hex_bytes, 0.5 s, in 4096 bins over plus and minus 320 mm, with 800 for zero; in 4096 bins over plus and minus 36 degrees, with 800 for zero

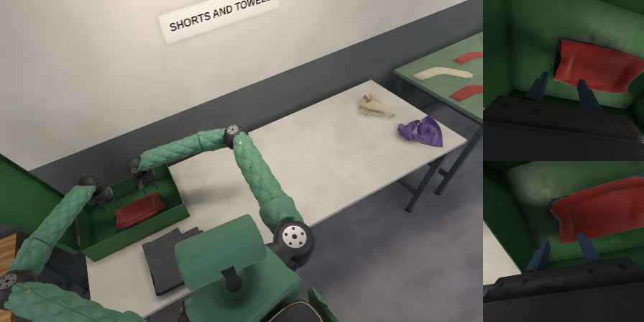R -616 1168 876, 0 100 0, -89 0 -45, 54. L -810 1167 778, 0 100 0, 89 0 45, 57. Base. Camera 1317, -8 75 66, 99 11 0

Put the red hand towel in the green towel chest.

80982496E8008008007AC80983196E7F87F77FD797800800800
